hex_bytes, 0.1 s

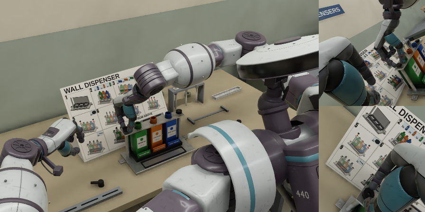R -135 712 1033, -1 100 -2, -67 1 74, 7, tips 21 39 153, 24 78 155, 9 54 83. L -272 657 854, 19 81 55, -27 58 -77, 4, tips 21 -41 153, 24 -76 155, 8 -54 93. Base. Camera 1671, -1 52 85, 100 2 0

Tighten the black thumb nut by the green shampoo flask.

80A7F98057FB805A6CFFF8008008008008008008008017E1800800800800800800F69800800800800800800800800800800800800
